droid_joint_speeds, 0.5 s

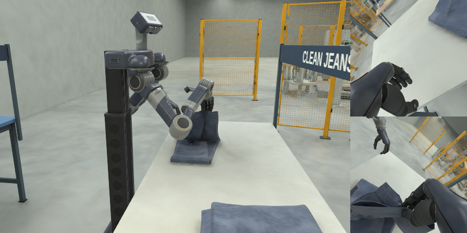R joints 21 51 -62 105 74 -76 -24, 372 74 233, 0 21 -98, 0 98 21, 1, tips 15 35 125, 21 52 126, 3 52 127, -13 47 122, -28 49 109. L joints -9 -40 87 109 75 -86 -63, 129 464 89, 0 0 -100, -100 0 0, 37, tips 15 -21 124, 21 -73 126, 4 -73 126, -12 -73 122, -28 -75 109. Torso joints 626. Base. Camera 443 -1553 616, -14 96 -25, 99 15 0

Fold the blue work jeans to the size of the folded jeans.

[0.01, -0.01, 0.00, 0.01, 0.01, 0.00, -0.01, 1.00, 0.000, 0.000, 0.000, 0.000, 0.000, 0.000, 0.000, 0.000, 0.000, 0.000, 0.000, 0.000, 0.000, 0.000, 0.000, 0.02, 0.00, -0.01, 0.02, 0.00, 0.00, 0.00, 0.61, 0.000, 0.000, 0.000, 0.000, 0.000, 0.000, 0.000, 0.000, 0.000, 0.000, 0.000, 0.000, 0.000, 0.000, 0.000, 0.000, 0.000, -0.047, 0.000]
